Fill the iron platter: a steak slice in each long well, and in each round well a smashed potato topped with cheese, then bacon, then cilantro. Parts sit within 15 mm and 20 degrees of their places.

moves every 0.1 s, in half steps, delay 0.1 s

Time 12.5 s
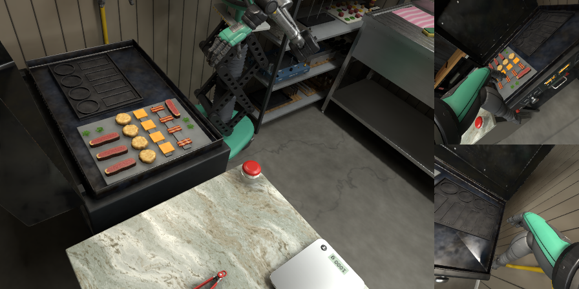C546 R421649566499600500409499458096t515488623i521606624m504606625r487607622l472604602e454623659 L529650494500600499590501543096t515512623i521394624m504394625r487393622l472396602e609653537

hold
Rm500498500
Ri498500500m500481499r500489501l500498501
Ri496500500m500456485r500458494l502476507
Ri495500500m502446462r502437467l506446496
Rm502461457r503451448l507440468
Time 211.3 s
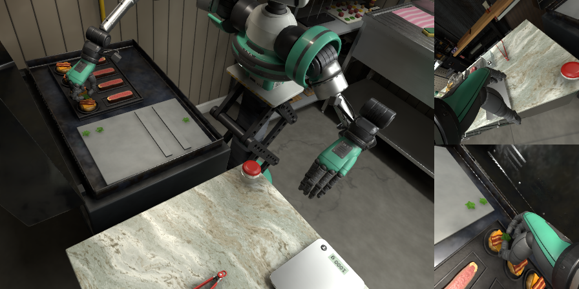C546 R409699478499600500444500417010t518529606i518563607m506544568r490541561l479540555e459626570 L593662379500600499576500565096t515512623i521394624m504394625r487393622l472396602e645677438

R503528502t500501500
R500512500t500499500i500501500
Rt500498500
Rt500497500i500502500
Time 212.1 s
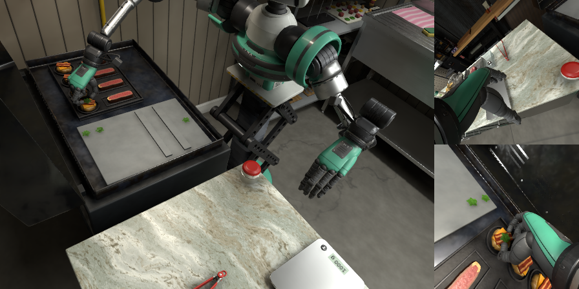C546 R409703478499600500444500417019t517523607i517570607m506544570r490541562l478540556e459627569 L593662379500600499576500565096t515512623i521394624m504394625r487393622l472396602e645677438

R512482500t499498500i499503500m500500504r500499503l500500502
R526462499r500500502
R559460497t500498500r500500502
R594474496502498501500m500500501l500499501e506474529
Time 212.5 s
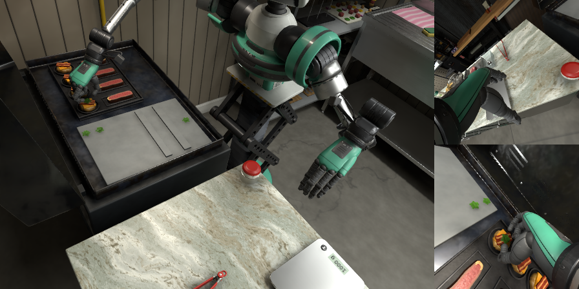C546 R414697477499600500444500417022t516521607i517572607m506544574r490540565l478540558e459625572 L593662379500600499576500565096t515512623i521394624m504394625r487393622l472396602e645677438

R616490495502496501500e510478527
R621496493500494500500e506486522
R621502493l501500501e504494514
R620502495501496498500e502496508
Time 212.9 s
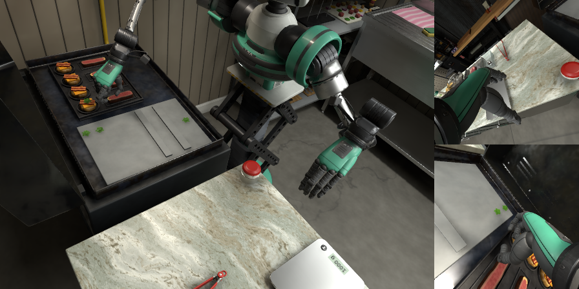C546 R438696476498600500446499416022t517521607i517573607m506544574r490540566l478539559e461621577 L593662379500600500576500565096t515512623i521394624m504394625r487393622l472396602e645677438

R619500494501496498500e501492498
R621500493501494498500
R621500493501494498500
R621500493501494498500
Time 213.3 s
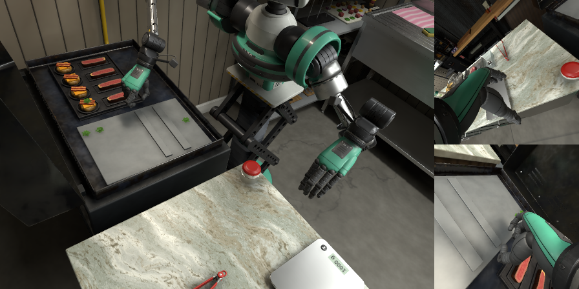C546 R462696475499600500449499414022t517521607i517573607m506544574r490540566l479539560e460620576 L593662379500600499576500565096t515512623i521394624m504394625r487393622l472396602e645677437

R619502494
R620502495500496500500e496494447
R619504494500496500500e497492436
R617510493501496498500e497496425
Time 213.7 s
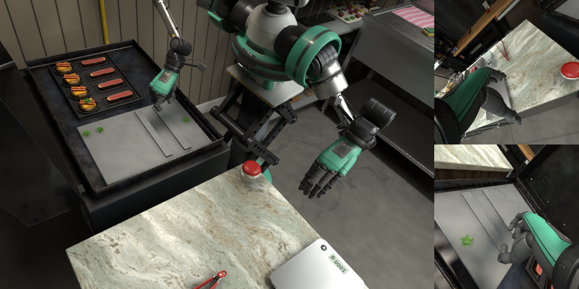C546 R486696473498600500451499413022t517521607i517573607m506544574r490540566l479539560e460619566 L593662379500600499576501565096t515512623i521394624m504394625r487393622l472396602e645676438

R593532495501496498500e498516430 Le498504496
R559544494e499526446
R526542499e499526469
Re500512488
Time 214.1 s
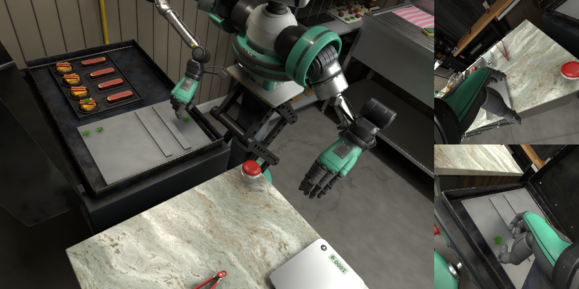C546 R500703472499600500453499412022t517521607i517573607m506544574r490540566l479539560e459624555 L593662379500600500576500565096t515512623i521394624m504394625r487393622l472396602e645677438

hold
hold
hold
R500500500
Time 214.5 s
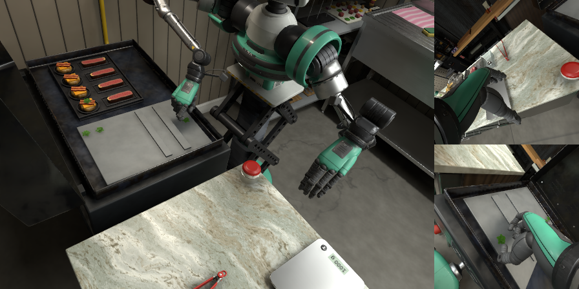C546 R500704473499600500453499412022t517521607i517573607m506544574r490540566l479539560e459624555 L593662379500600499576500565096t515512623i521394624m504394625r487393622l472396602e645677438

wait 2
R500510500
R500522500500498500500
R500528500501496498500
R498526499501494498500t500503500i500497500
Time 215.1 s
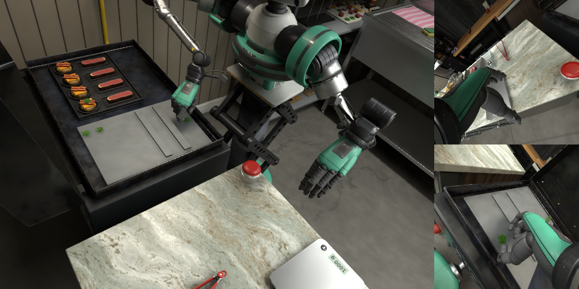C546 R500707473499600500453500412022t517521607i517573607m506544574r490540566l479539560e459626554 L593662379500600499576500565096t515512623i521394624m504394625r487393622l472396602e645677438

R498518499t500505500i500495500
R500510500
Ri500495500
R500502500t500502500i500495501
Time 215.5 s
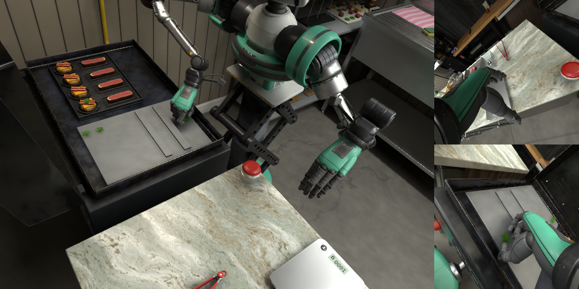C546 R499710472499600500455500410016t517525607i517568607m506544574r490540566l479539560e459627554 L593662379500600499576500565096t515512623i521394624m504394625r487393622l472396602e645677438

R500502500
Rt501503500i501495501
Rt500500499i500499499m500500499r500500499l500500499
R501502503500500500500t500500499i500499499m500500497r500500497l500500498
Rt500503499i500497499l500500497
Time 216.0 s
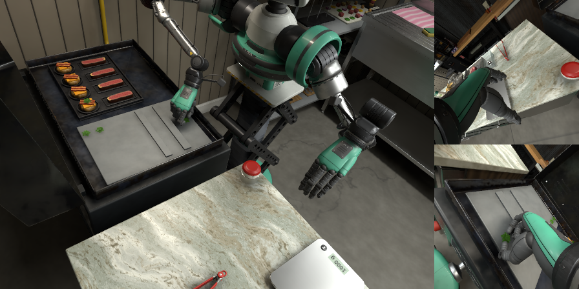C546 R499710472499600500455500411013t517526607i518564607m507544574r490540565l479539559e459627554 L593662379500600499576500565096t515512623i521394624m504394625r487393622l472396602e645677438

Rm500500497r500500497
R500494500m500500497r500501498l500501498
R500482500r500501498
R497462501l500500499e501472510
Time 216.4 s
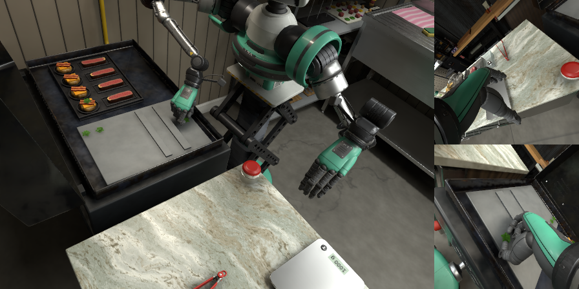C546 R499709473499600500455500411011t517528607i518563608m507544569r490541562l479540556e459627554 L593662379500600499576500565096t515512623i521394624m504394625r487393622l472396602e645677438

R495442501t500501499m500500499
R479436504500502500500
R461440508500504500500
R442458513
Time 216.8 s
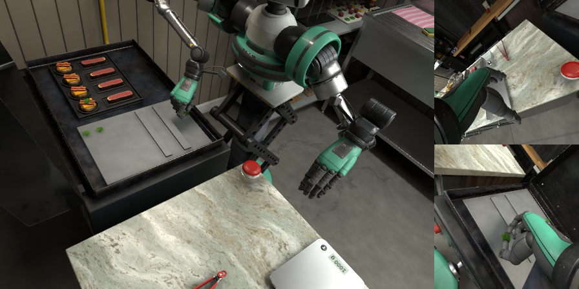C546 R497699473499600500455500411010t517528606i518563608m507544568r490541561l478540555e459620561 L593662379500600499576500565096t515512623i521394624m504394625r487393622l472396602e645677437

R429478515500502500500e503490564
R423492518500504500500e505494560
R421496517
R423500518502504501500
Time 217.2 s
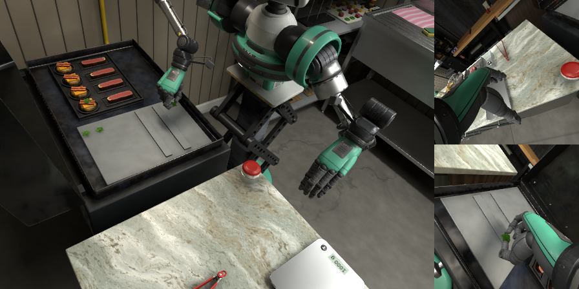C546 R483694476500600500452500412010t517528606i518563608m507544568r490541561l478540555e460619573 L593662379500600499576500565096t515512623i521394624m504394625r487393622l472396602e645677438

R423500518
R422500515500504500500
R422498515
R421500517499504502500
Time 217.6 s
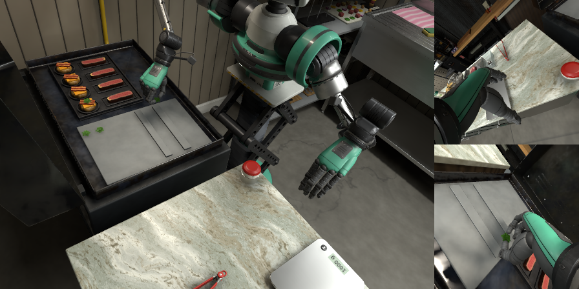C546 R467694479500600500451500413010t517528606i518563608m507544568r490541561l478540555e462621581 L593662379500600500576500565096t515512623i521394624m504394625r487393622l472396602e645677438

R423498518
R423500518500504500500e507500520
R424498516500504500500e505500519
R422500515e503514515
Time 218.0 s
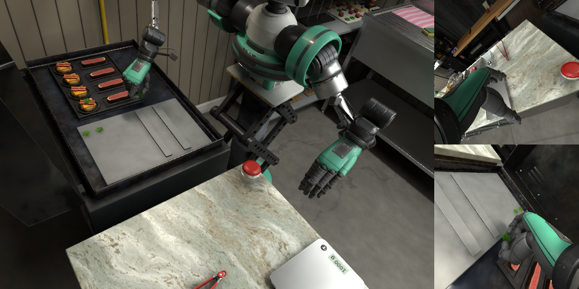C546 R452694483500600500449500414010t517528606i518563608m507544568r490541561l478540555e463622586 L593662379500600499576500565096t515512623i521394624m504394625r487393622l472396602e645677438

R424498516500502500500e502518513
R423500518500504500500
R421498517
R421498517499504502500
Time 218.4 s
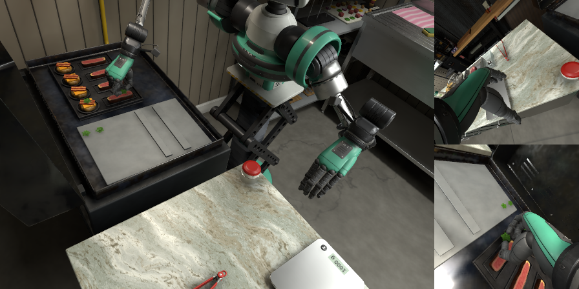C546 R436694486500600500447500415010t517528606i518563608m507544568r490541561l478540555e463624588 L593662379500600499576500565096t515512623i521394624m504394625r487393622l472396602e645677438

R424500516
R424500516500504500500
R424500516502504501500
R423498518e494498483
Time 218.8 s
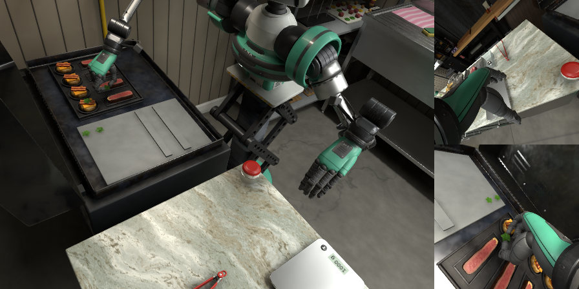C546 R421694490500600501445500416010t517528606i518563608m507544568r490541561l478540555e462625586 L593662379500600499576500565096t515512623i521394624m504394625r487393622l472396602e645677438

R423498518499504502500e493498480
R424500516
R424506516
R435512513
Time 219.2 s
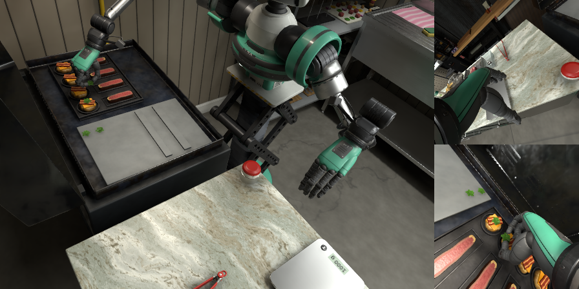C546 R406695493500600501443500418010t517528606i518563608m507544568r490541561l478540555e461626582 L593662379500600499576500565096t515512623i521394624m504394625r487393622l472396602e645677438

R452522512
R474522506
R489512503
hold
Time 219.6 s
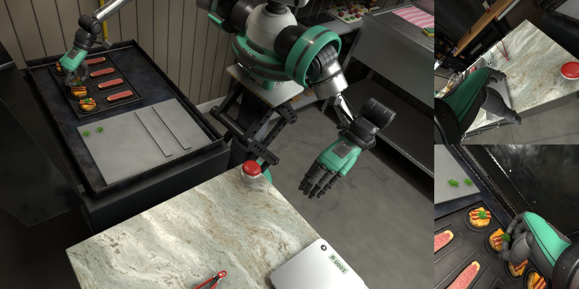C546 R397698495499600501444500417010t517528606i518563608m507544568r490541561l478540555e460629579 L593662379500600499576500565096t515512623i521394624m504394625r487393622l472396602e645677438

hold
hold
hold
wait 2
R500514500
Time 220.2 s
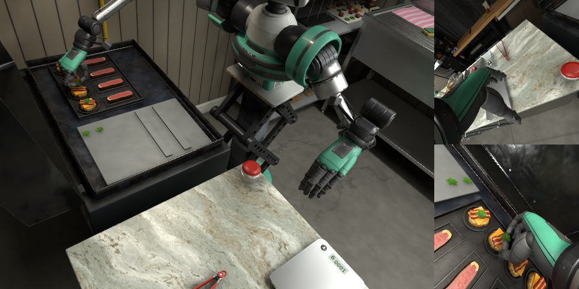C546 R397699495499600501443500418010t517528606i518563608m507544568r490541561l478540555e460629579 L593662379500600499576500565096t515512623i521394624m504394625r487393622l472396602e645677438

R500528500501500498500
R500528500i500499500
Rt500499500i500501500
Rt500498500
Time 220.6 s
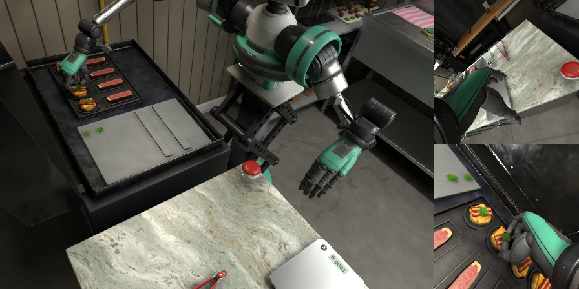C546 R397703495500600501443501418010t517528606i518563608m507544568r490541561l478540555e460630578 L593662379500600499576500565096t515512623i521394624m504394625r487393622l472396602e645677438

Rt500497500i500502500
R502500501t500497500i500503500
Rt499495500i499507500m500500501r500500501l500500501
Rt499497500m500500503r500500502l500500502
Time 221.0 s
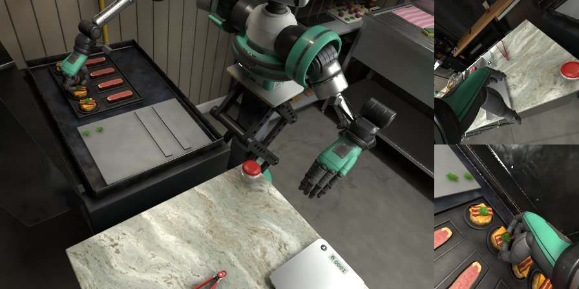C546 R397703495500600501443501418015t517525606i518566608m507544568r490541561l478540555e460630578 L593662379500600499576500565096t515512623i521394624m504394625r487393622l472396602e645677438

R501498498t500501500i500502500m500500504r500499503
R505482491500498500500t500499500i500502499m500500504r500499503l500500502
R515462478500494500500
R531460449499486502500m500500502r500500502e498482483
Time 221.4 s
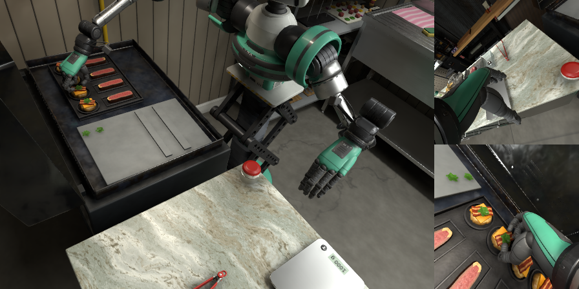C546 R397701494500600501444501417020t517523606i517571607m507544573r490540564l478540558e460629578 L593662379500600499576500565096t515512623i521394624m504394625r487393622l472396602e645677438

R552474421500478500500i500501500l501499501e494486462
R563490402500472500500l501499501e492492445
R566498397500472500500e494500439
R564500396500472500500e497504434
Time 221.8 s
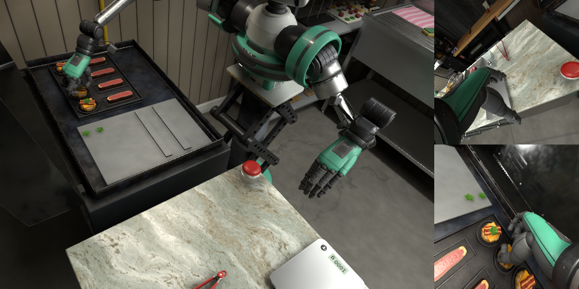C546 R407696479499600501458501409022t517521606i517572607m507544574r490540566l479539559e459627568 L593662379500600499576500565096t515512623i521394624m504394625r487393622l472396602e645677438

R565500399498472499500e498508430
R564504401498472499500e502512428
R563506402497472501500e505518427
R552528421500480500500e509520436
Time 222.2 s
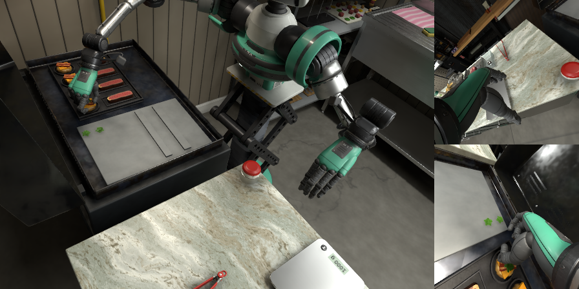C546 R420697458500600500476500403022t517521606i517572607m507544574r490540566l479539559e459630554 L593662379500600499576500565096t515512623i521394624m504394625r487393622l472396602e645677438

R534544448500488500500
R516540477
hold
R497500501
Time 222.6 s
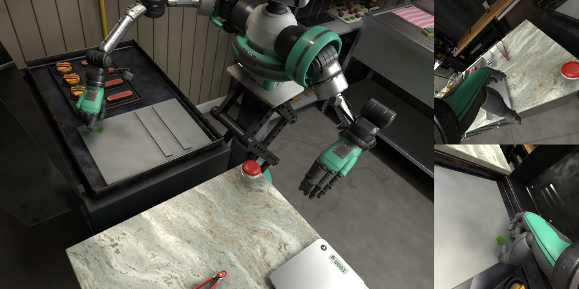C546 R426704449500600501484501401022t517521606i517572607m507544574r490540566l479539559e460633547 L593662379500600499576500565096t515512623i521394624m504394625r487393622l472396602e645677438

hold
hold
hold
hold
hold
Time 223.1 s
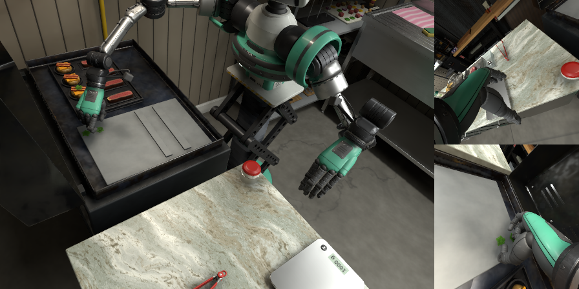C546 R426704449499600500484500401022t517521606i517572607m507544574r490540566l479539559e460633547 L593662379500600499576500565096t515512623i521394624m504394625r487393622l472396602e645677438

R501512503
R501524505500498500500
R501532505
R501528503502498501500t500503500i500498500
R500522500502498501500t501505500i500496500
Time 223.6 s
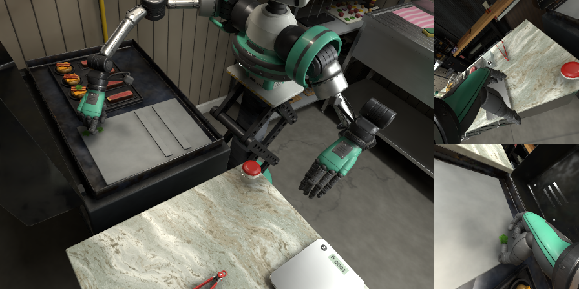C546 R426708449500600501485500401022t517521606i517572607m507544574r490540566l479539559e460636547 L593662379500600499576500565096t515512623i521394624m504394625r487393622l472396602e645677438

R500512500i500496500
Ri500496501
Ri500496501
Rt500502500i500496501
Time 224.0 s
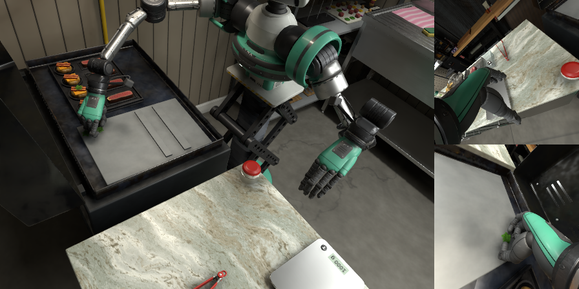C546 R426710449499600501485501401014t517526606i517567607m507544574r490540566l479539559e460637546 L593662379500600499576500565096t515512623i521394624m504394625r487393622l472396602e645677438

Rt500502500i501496500
Rt500499500i500500501
Rt500501499i500499499m500500498r500500499l500500499
Rm500500497r500500497l500501498
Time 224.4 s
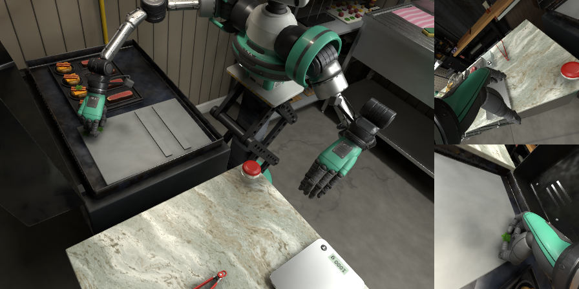C546 R426710449499600501485501401013t517527606i518565607m507544574r491540566l479539559e460637546 L593662379500600499576500565096t515512623i521394624m504394625r487393622l472396602e645677438

R500496500i500498500m500500497l500500498
R500484500m500500497r500500497l500500498
R499464502500502500500t500501500m500500497l500501498
R498444503500504500500t500502500i500497499r499501498
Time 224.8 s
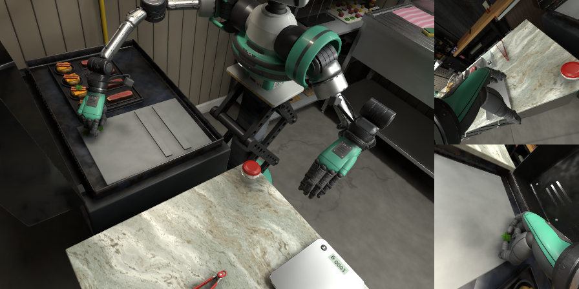C546 R426707450499600501485501401011t517528606i518564608m507544569r491540562l479540556e460636547 L593662379500600500576500565096t515512623i521394624m504394625r487393622l472396602e645677438

R492436514500508500500e496462523
R481440529500510500500e496460532
R472456544500512500500e495468541
R464474555500514500500e495482545
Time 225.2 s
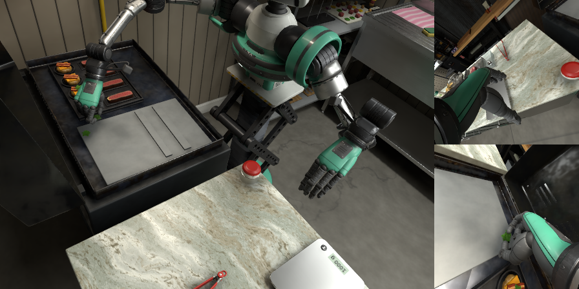C546 R423696454499600501479501402011t517528606i518564607m507544569r490541561l478540555e459629553 L593662379500600500576500565096t515512623i521394624m504394625r487393622l472396602e645677438

R458488561500514500500e496494548
R457498563500514500500e497500546
R458500561500512500500e499500546
R458498561500512500500e500498541
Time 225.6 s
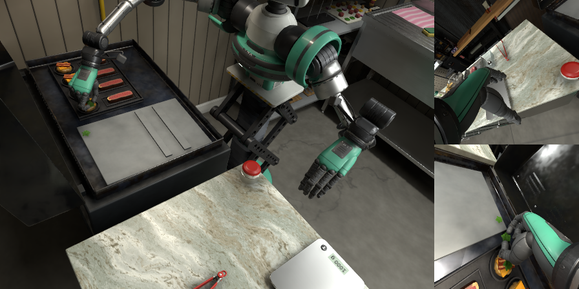C546 R415695467499600501469500405010t517528606i518564607m507544569r490541561l478540555e458628562 L593662379500600499576500565096t515512623i521394624m504394625r487393622l472396602e645677438

R459498564501512498500e501500539
R459500564501512498500e504500541
R457498563500514500500e502500536
R457500563500514500500e506498538
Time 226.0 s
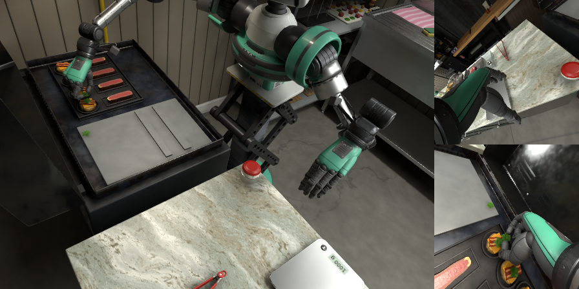C546 R407695479500600501461501408010t517528606i518563607m507544569r490541561l478540555e459628570 L593662379500600499576500565096t515512623i521394624m504394625r487393622l472396602e645677438

R458500561500514500500
R458500561500512500500
R458500561502512501500
R459500564502514501500
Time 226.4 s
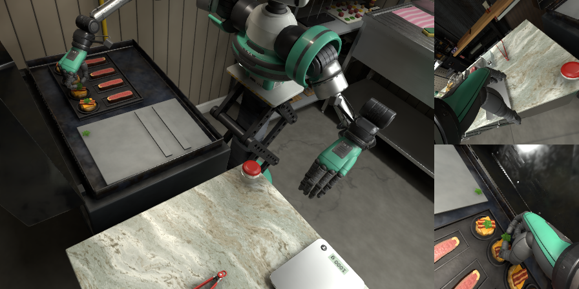C546 R398695492499600501453501412010t517528606i518563607m507544569r490541561l478540555e460628577 L593662379500600500576500565096t515512623i521394624m504394625r487393622l472396602e645677438

R459500564500514500500
R459500564500512500500
R458502561500510500500
R459504560500508500500e504502514
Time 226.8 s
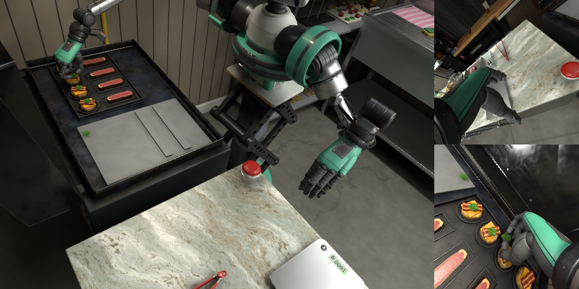C546 R390695504500600501446501416010t517528606i518563607m507544569r490541561l478540555e461630582 L593662379500600499576500565096t515512623i521394624m504394625r487393622l472396602e645677438

R464510551500506500500
R474518538
R485520522
hold
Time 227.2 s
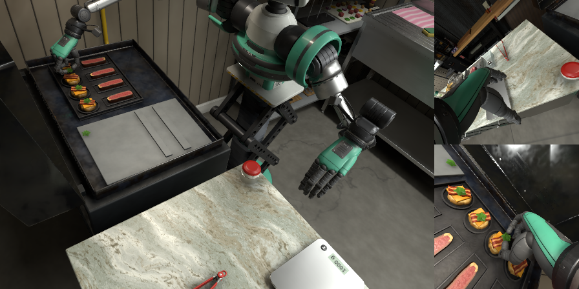C546 R384698513500600501443501418010t517528606i518563607m507544569r490541561l478540555e461631583 L593662379500600499576500565096t515512623i521394624m504394625r487393622l472396602e645677438

R499502502
hold
hold
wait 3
R501514498
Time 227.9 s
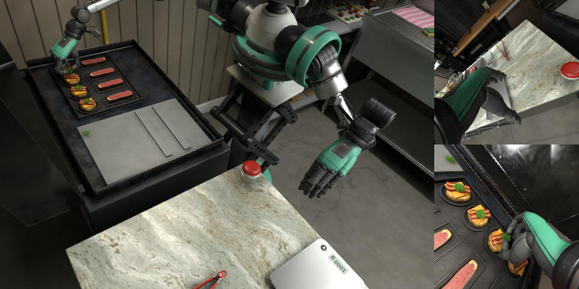C546 R384699513500600501443501418010t517528606i518563607m507544569r490541561l478540555e461632583 L593662379500600499576500565096t515512623i521394624m504394625r487393622l472396602e645677438

R503528499
R502526501t500501500i500499500
R500512500t500499500i500501500
Rt500498500i500502500
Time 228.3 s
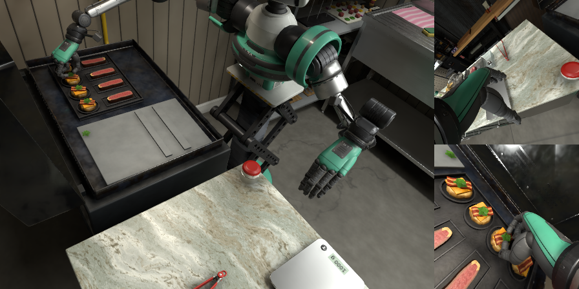C546 R384703513500600501443501418011t517528607i518564608m507544569r490541561l478540555e461633582 L593662379500600499576500565096t515512623i521394624m504394625r487393622l472396602e645677438

Rt500497500i500502500
Rt500497500i500503500
Rt499496500i499505500m500500501r500500501l500500501
Rm500500503r500500502l500500502
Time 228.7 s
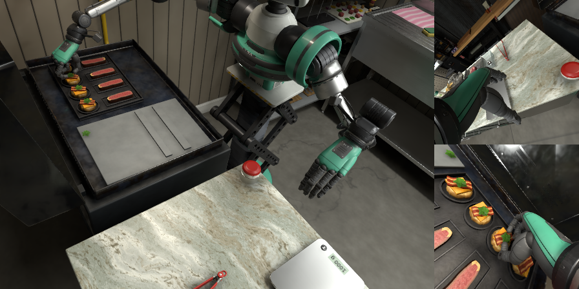C546 R384703513500600501443501417017t517524606i517568608m507544569r490541561l478540556e461633582 L593662379500600499576500565096t515512623i521394624m504394625r487393622l472396602e645677438

R500498500t500499500m500500504
R504482493t500498500i500503500m500500504r500500502
R509462480498498499500r500500502l500500501
R524460449500494500500r500500502
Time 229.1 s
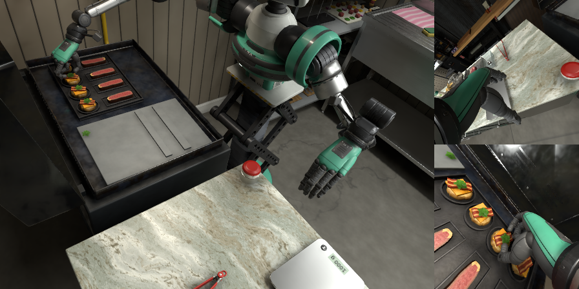C546 R385700511500600501444501417021t517522606i517572608m507544573r490541564l478540558e461632583 L593662379500600499576500565096t515512623i521394624m504394625r487393622l472396602e645677438

R540474417500490500500r500500502e494484471
R551490398500488500500l501499501e492484458
R552496394500488500500e490488448
R551500395500486500500e492492442
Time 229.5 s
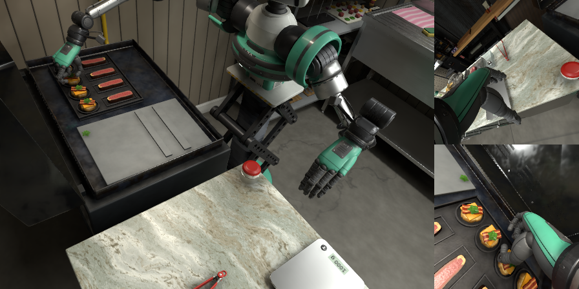C546 R394696493500600501450501413022t517521606i517572608m507544574r490540566l478540559e459629575 L593662379500600499576500565096t515512623i521394624m504394625r487393622l472396602e645677438

R552500394500486500500l500499501
R551500395500486500500
R552500394500488500500
R551500395499488502500e502498428
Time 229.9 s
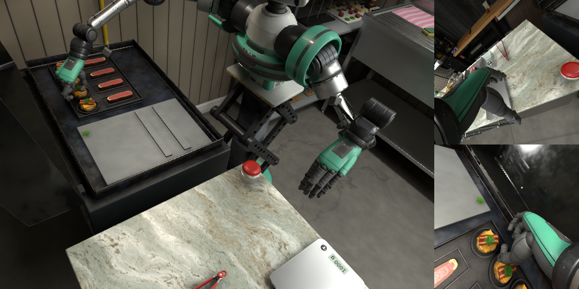C546 R404696472500600501458501409022t517521606i517572608m507544574r490540566l478539560e458629562 L593662379500600499576500565096t515512623i521394624m504394625r487393622l472396602e645677438

R551500395499488502500e507498423
R551502395499488502500e510508418
R550510397500488500500e517514413
R537530422500492500500
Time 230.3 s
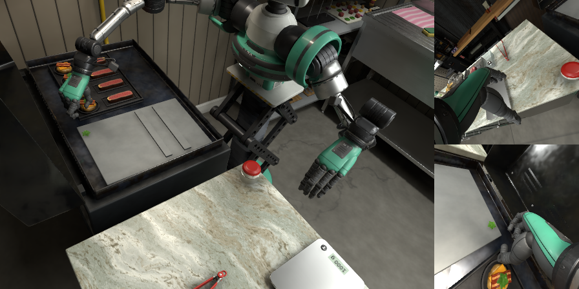C546 R414697451499600501466501406022t517521606i517572608m507544574r490540566l478539560e461630545 L593662379500600499576500565096t515512623i521394624m504394625r487393622l472396602e645677438

R523546451498496499500
R509542480
R503520495
R499502502499500502500
